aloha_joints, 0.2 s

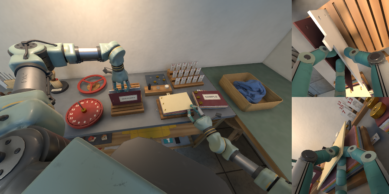R joints 43 33 -82 85 -97 -27 -16, 585 -20 66, 68 73 1, 0 1 -100, 0, tips 0 -9 146, 6 4 145, -4 5 145. L joints 95 65 -104 104 -119 96 46, 460 387 141, 0 0 -100, 80 60 0, 16, tips 0 16 146, 14 -8 147, -14 -8 146. Torso joints 352. Base. Head 28 48. Camera 95 37 624, 59 31 -75, 46 -89 0
[1.666, 1.129, -1.818, 1.810, -2.082, 1.680, 0.806, 0.11, 0.000, 0.016, 0.146, 0.014, -0.008, 0.147, -0.014, -0.008, 0.146, 0.742, 0.579, -1.428, 1.488, -1.700, -0.473, -0.275, 0.00, 0.000, -0.009, 0.146, 0.006, 0.004, 0.145, -0.004, 0.005, 0.145, 0.352, 0.000, 0.000, 0.000, 0.483, 0.844]

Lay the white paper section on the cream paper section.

[1.667, 1.129, -1.818, 1.810, -2.082, 1.680, 0.806, 0.05, 0.000, 0.012, 0.146, 0.010, -0.006, 0.146, -0.010, -0.006, 0.146, 0.743, 0.582, -1.429, 1.489, -1.702, -0.475, -0.271, 0.24, 0.000, 0.017, 0.127, -0.025, -0.014, 0.115, 0.025, -0.015, 0.116, 0.352, 0.000, 0.000, 0.000, 0.481, 0.844]
